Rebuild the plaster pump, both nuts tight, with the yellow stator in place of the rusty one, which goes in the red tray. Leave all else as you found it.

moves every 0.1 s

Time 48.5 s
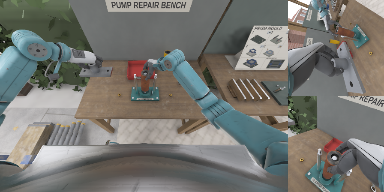C558 R504605356458591493484500599049t514514624i522578625m504579625e574587284 L436583348484587547406500467033t516477624i522429625m505429625e381566266 E500558

R500464500
R500461500
R500459499t505530493m500490498
R501458499
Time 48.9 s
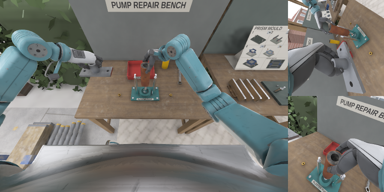C558 R503590356458591493484500599049t514514624i522578625m504579625e573582289 L436584348483587547406500467033t516477624i522429625m505429625e381566266 E500558

R501458499
R500458499e499479515
R500459500e505474517
R501459500e506471516
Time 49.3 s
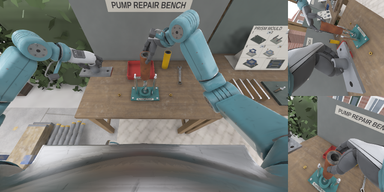C558 R503574356458591493484500599049t515514624i522578625m504578625e573573296 L436584348483587547406500467033t516477624i522429625m505429625e381566266 E500558

R501460500e501474514
R501469499e498483509
R501485499e499493504
Re501499501
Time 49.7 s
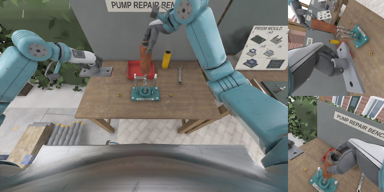C558 R504563356458591493484500599049t515514624i522578625m504578625e573566300 L436584348484587547406500467033t516477624i522429625m505429625e381566266 E500558

hold
R500497499
hold
hold
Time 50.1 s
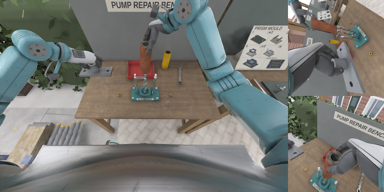C558 R503563356458591493484500599049t515514624i522578625m504578625e572566300 L436583348484587547406500467033t516477624i522429625m505429625e381566266 E500558

hold
hold
hold
B507500500
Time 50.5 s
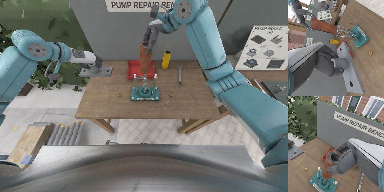C558 R503563356458591493484500599049t515514624i522578625m504578625e572566300 L436583348484587547406500467033t516477624i522429625m505429625e381566266 E500558

B520500499
B536500499
L500501504 B547499498
B552499498
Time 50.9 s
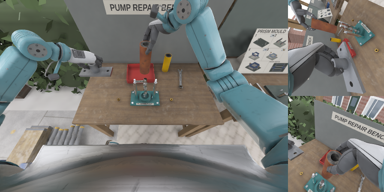C558 R503563356458591493484500599049t515514624i522578625m504578625e572566300 L436583348484587547406500467033t516477624i522429625m505429625e381566266 E500558

Rt505531493i498480496 B550499498
B541499499
B527499499
B511500500
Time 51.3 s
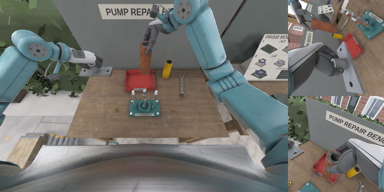C558 R503563355458591493484501599049t516514624i520579625m503578625e572566299 L436584347484587546406500467033t516477624i522429625m505429625e381566265 E500558

hold
hold
hold
hold
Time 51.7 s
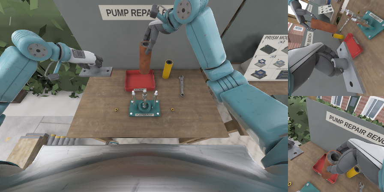C558 R503562356458591493484500599049t517514624i520579625m503578625e572566301 L436583348484587547406500467033t516477624i522429625m505429625e381566267 E500558

Rt502530493i500480496m501491498
hold
hold
R498507505
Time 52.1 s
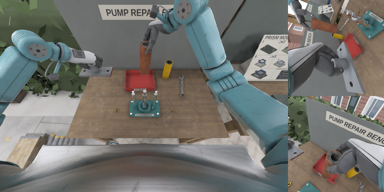C558 R503563356458591493484500599049t516514624i521579625m504578625e572566300 L436584348484587547406500467033t516477624i522429625m505429625e381566266 E500558

R494518512e502503498
R491529518e501502499
R490534522e496504498
R488538524e489508498
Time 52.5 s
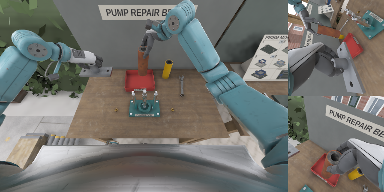C558 R500575363458591493484501599049t516514624i521579625m504578625e571567299 L436584348483587547406500467033t516477624i522429625m505429625e381566266 E500558

R488538524e485508498
R488538523e483506499
R488537522e482503499
R491537516e485505498
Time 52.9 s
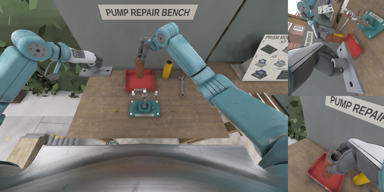C558 R495592373458591492484501599049t516514624i521579625m504578625e564570299 L436583348483587547406500467033t516477624i522429625m505429625e381566266 E500558

R495534510e489507496
R498528504e493508495
R499520501e497507496
R500510499e499504498
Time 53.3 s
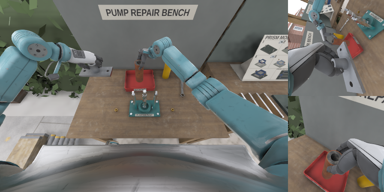C558 R493605376458591493484500599049t516514624i521579625m504578625e561573297 L436584348483587547406500467033t516477624i522429625m505429625e381566266 E500558

R500501499500499500500e500501499 Lt501481495i498511498m500509497
Re501498500
R501496499
R501499499
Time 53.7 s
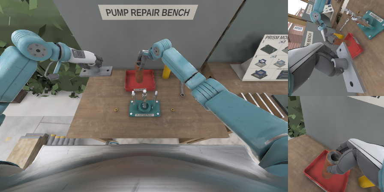C558 R493606376459591492483500599049t516514624i521579625m504578625e561573297 L436583348484587547406500467033t516477624i520428625m504429625e381566266 E500558

R501509499
R500520499t502530493
R500525499
R500524499
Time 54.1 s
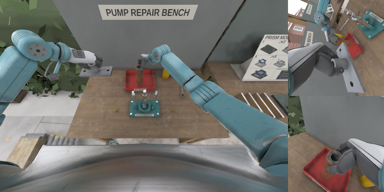C558 R493614376458591492483501599049t515514624i521579625m504578625e559575296 L436584348483587547406500467033t516477624i520428625m504429625e381566266 E500558

R501520499 Lt499481495
R501516500
R501510500
R500506499
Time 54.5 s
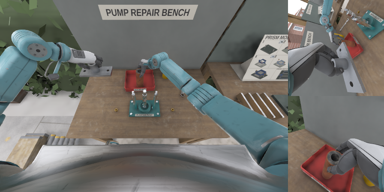C558 R493623376458591492483501599049t514514624i521579625m504579625e558577294 L436584348483587547406500467033t516477624i520428625m504429625e381566266 E500558

R500501499
hold
hold
R501501500t503523496i500485497m500492498
Rt501508499i500495499m500497499
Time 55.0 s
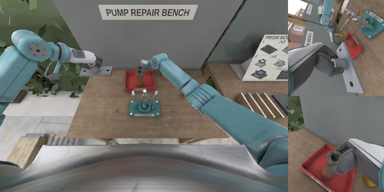C558 R493624376458591493483500599049t515514624i521579625m504579625e557577294 L436583348484587547406500467033t516477624i520428625m504429625e381566266 E500558

Rt499500500i500501500m500501500
Rt499499500m500502500
Rt499498500i500502500m500502500 Lt498481495i500511498
Rt499498500i500502500m500503500
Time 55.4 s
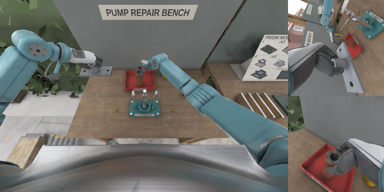C558 R493624376458591493483500599054t515512624i521581625m503580625e557577294 L436584348484587547406500467033t516477624i520428625m504429625e381566266 E500558

Rt500494499i500505500m500505500
Rt500491500i500510500m500510500
Rt501487500i500515500m501514500
Rt501489500m501512500
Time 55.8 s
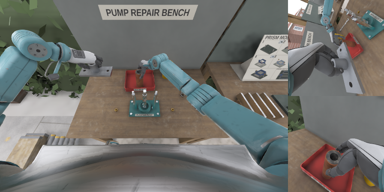C558 R493624376458591492483500599072t515503624i521591626m504590625e557577294 L436583348484587547406500467033t515477624i520429626m504429625e381566266 E500558

hold
Rm500503500
R500499499t500499500
R500493499
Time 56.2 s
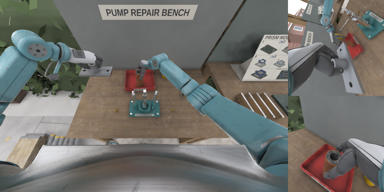C558 R493624376458591492483500599086t515496624i521597625m504597625e557578294 L436583348484587547406500467033t515477624i520429626m504429625e381566266 E500558

R500485500
R500477500
R501472500500501500500
R506466503500503500500
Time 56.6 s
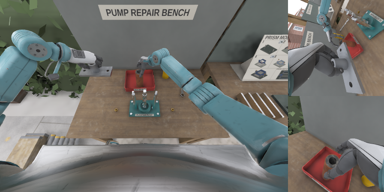C558 R493615376458591493484500599086t515496624i521597625m504597625e559576295 L436583348484587547406500467033t515477624i520429626m504429625e381566266 E500558

R513464506500506500500e513489507
R526475511500511500500
R539491516500516500500
R545500519500519500500
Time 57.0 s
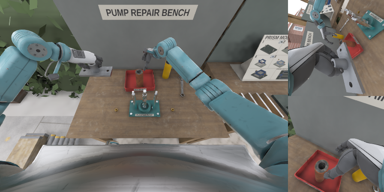C558 R504605381458591499499500600086t515496624i521597625m504597625e566574297 L436583348484587547406500467033t515477624i520429626m504429625e381566266 E500558

R545501519500519500500
R544501519500520500500
R544501518500520500500
R545501518500519500500
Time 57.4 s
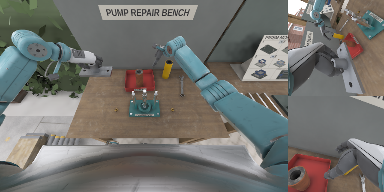C558 R523605389459590511527501596086t515496624i521597625m504597625e570574296 L436583348484587547406500467033t515477624i520429626m504429625e381566266 E500558

R544501519500519499500
R544500519500520499500
R543501519500519499500
R540505517501518500500
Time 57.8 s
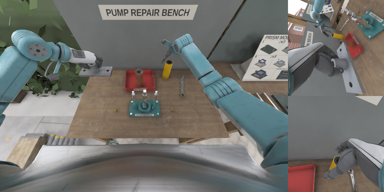C558 R542606398464591522553501585086t515496624i521597625m504597625e572571298 L436583348484587547406500467033t515477624i520429626m504429625e381566266 E500558

R533510514501515500500
R520514509500509500500
R507517503
R500512500
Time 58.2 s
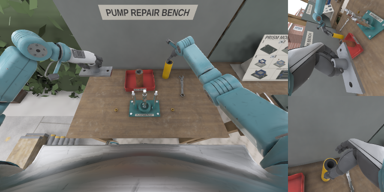C558 R551611402467591527565501576086t515496624i521597625m504597625e570569299 L436583348483587547406500467033t515477624i520429626m504429625e381566266 E500558

R500505499
hold
hold
R499508501t500504500i500497500m500497500
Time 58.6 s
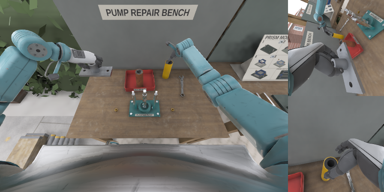C558 R551613402467591527565501576086t515496624i521597625m504597625e570570299 L436583348484587547406500467033t515477624i520429626m504429625e381566266 E500558

R498515501t500506500i500495500m500495500
R498517501i500495500
R499516500t500506500i500495500m500495500
R500514500t500502500i500499500m500499500
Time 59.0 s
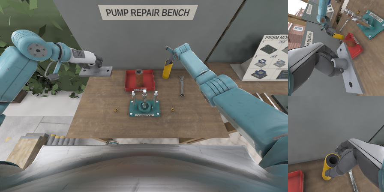C558 R550620402467591527564501576073t515503624i521591625m504592625e567570299 L436583348484587547406500467033t515477624i520429626m504429625e381566266 E500558

R501512500t500509501i500494501m500497500
R500511500t500501500i500498500
R500510500t500507500i500496500
R500506499t500513500i500492500m500495500
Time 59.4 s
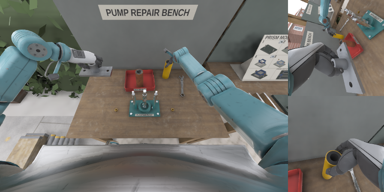C558 R550625402467591527564501576065t515508625i521587626m504590625e565570299 L436583348484587547406500467033t515477624i520429626m504429625e381566266 E500558

R500502500t500498500i500501500m500499500
hold
Rt499491500
Rt500501500i500498500m500497500
Rt500503500m500495500
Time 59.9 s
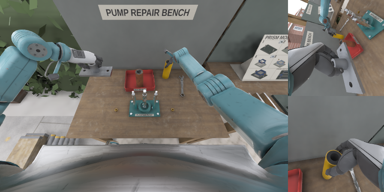C558 R550625402467591527564501576067t515505625i521588626m504588625e564570299 L436583348484587547406500467033t515477624i520429626m504429625e381566266 E500558

Rt500503500m500495500
Rt500503500i500496500m500495500
Rt500503500m500495500
Ri500496500m500495500
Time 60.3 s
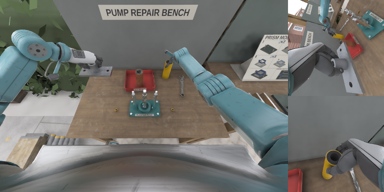C558 R550625402467591527564501576057t515510625i521583626m504581625e564570299 L436583348484587547406500467033t515477624i520429626m504429625e381566266 E500558

Rt500503500i500496500m500495500
Rt500503500i500496500m500499500
Rt500504500i500495500
Ri500497499m500498499
Rt501515498i499490498m500493498
Rt501526495i499484497m500490498
Rt502529494i499482497m500489498
Rt502530493i500480496m500488497
Rm500487497
R500496500
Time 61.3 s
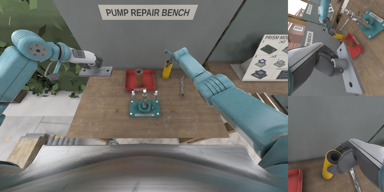C558 R550625402468591527565501576049t516514624i522579625m503578625e564570299 L436583348484587547406500467033t515477624i520429626m504429625e381566266 E500558

R500492500
R500484500
R500474500501500500500e513499499
R497466498501499500500e516498499
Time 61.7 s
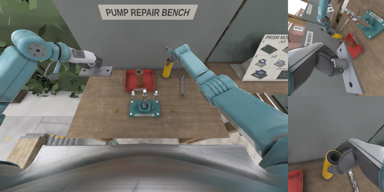C558 R550619402468591527565500576049t514514624i522578625m503578625e567570299 L436583348484587547406500467033t515477624i520429626m504429625e380566266 E500558

R493460494501497500500e516500498
R484459486500492500500
R477460478500487500500
R472462473500484501500
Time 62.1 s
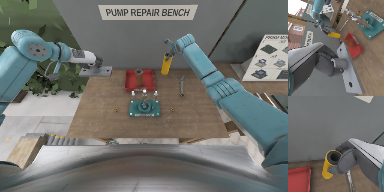C558 R543604395465591522554500584049t514514624i522578625m503578625e574572297 L435583348484587547406500467033t515477624i520429626m504429625e380566266 E500558

R471462473500484501500
R470462474500484500500
R470462474500484500500
R470462473501484501500e505494502
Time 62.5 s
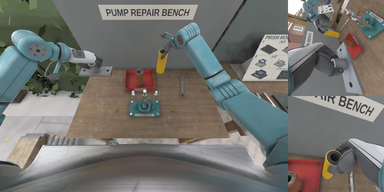C558 R530590384461591514534500594049t514514624i522578625m503578625e578572295 L436584348484587547406500467033t515477624i520429626m504429625e381566266 E500558

R470462473500485501500e503492504
R470462473500485501500t505530493i498480496e499490506
R469461474500484501500e496488507
R469461474500484500500e494487508
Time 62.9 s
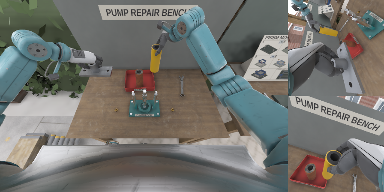C558 R518575373458591505512500599049t515514625i520578625m503577625e578569297 L436584348484587547406500467033t515477624i520429626m504429625e381566266 E500558

R470462474500484500500e492486509
R470464473500485500500e490485509
R472464474500485501500e489484509
R475468478500487501500e491483509
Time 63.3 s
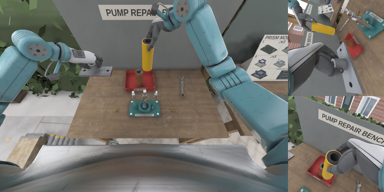C558 R505561361458591496490500599049t515514625i520578625m503577625e573563301 L436584348483587547406500467033t515477624i520429626m504429625e381566266 E500558

R481475483500490500500e498481508
R490485490e502485505
Re503493502
R501496500499500501500
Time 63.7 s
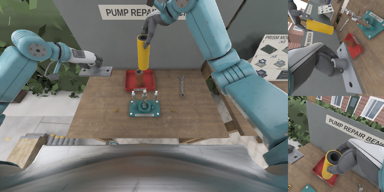C558 R501557358459591493484500599049t515514625i520578625m503577625e573558303 L436583348484587547406500467033t515477624i520429626m504429625e381566266 E500558

R501497500
hold
B499500500
Rt502530493i500480496m502489497 B491500500
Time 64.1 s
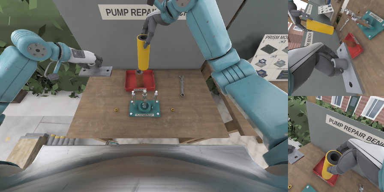C558 R501557358458591492483501599049t515514625i520578625m503577625e573557303 L436583347484587547406500467033t515477624i520429626m504429625e381566266 E500558

B476499500
B461499500
B451499500
B447499500
